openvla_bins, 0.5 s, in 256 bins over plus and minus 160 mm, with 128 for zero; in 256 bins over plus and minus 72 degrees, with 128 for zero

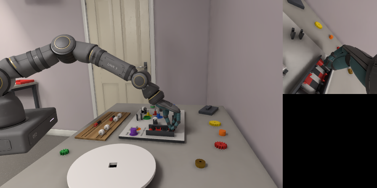R 117 126 676, 6 97 22, 97 0 -24, 0, tips 13 35 104, 20 40 105, 6 42 106. Base. Camera 319, -5 -97 -22

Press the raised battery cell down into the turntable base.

121 103 125 128 128 128 13 127 120 130 129 135 130 128 135 130 128 128 128
